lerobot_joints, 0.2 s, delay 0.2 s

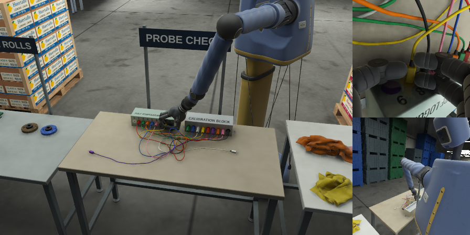R joints -45 104 -67 104 -13 -20 -118, -198 -910 39, -52 -33 -79, -59 -53 61, 8, tips 0 -17 158, 15 12 159, -15 15 160. Torso joints 909. Base. Camera 1025 -1943 1123, -62 57 -54, 68 73 0
{"j1.pos": -45.1, "j2.pos": 103.8, "j3.pos": -66.7, "j4.pos": 104.0, "j5.pos": -12.7, "j6.pos": -20.0, "j7.pos": -118.1, "grip.pos": 5, "thumb_x.pos": 0.0, "thumb_y.pos": -16.9, "thumb_z.pos": 157.7, "index_x.pos": 15.2, "index_y.pos": 11.8, "index_z.pos": 158.7, "middle_x.pos": -15.2, "middle_y.pos": 15.0, "middle_z.pos": 159.6, "t1.pos": 909.1, "forward.pos": 0.0, "left.pos": 0.0, "turn_left.pos": 0.0}

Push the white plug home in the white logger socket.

{"j1.pos": -45.1, "j2.pos": 103.9, "j3.pos": -66.9, "j4.pos": 104.1, "j5.pos": -12.5, "j6.pos": -20.0, "j7.pos": -118.0, "grip.pos": 17, "thumb_x.pos": 0.0, "thumb_y.pos": -24.3, "thumb_z.pos": 158.7, "index_x.pos": 15.2, "index_y.pos": 23.3, "index_z.pos": 160.2, "middle_x.pos": -15.2, "middle_y.pos": 24.6, "middle_z.pos": 159.7, "t1.pos": 909.2, "forward.pos": 0.0, "left.pos": -0.1, "turn_left.pos": 0.0}
